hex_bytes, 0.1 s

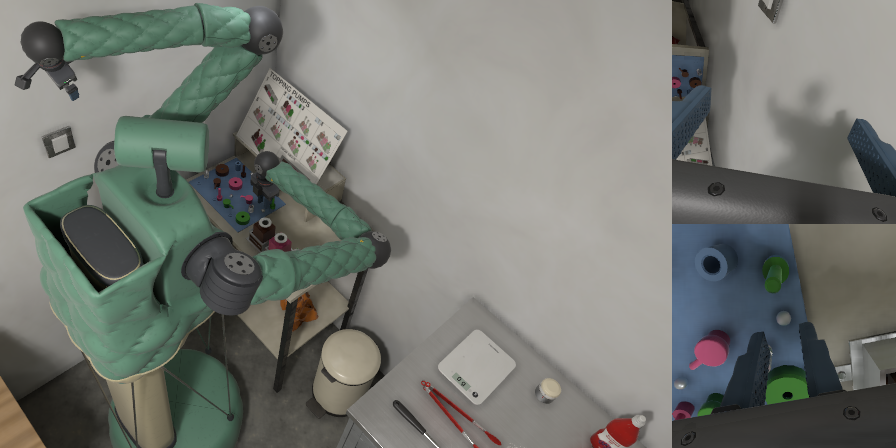R -29 1653 1449, 0 100 0, 69 0 -73, 25. L -550 964 1194, -19 83 53, -68 -50 54, 110. Base. Camera 1713, 11 76 64, 99 -15 0

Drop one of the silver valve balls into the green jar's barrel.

802802885800800800C4C800800800800800800000800800800
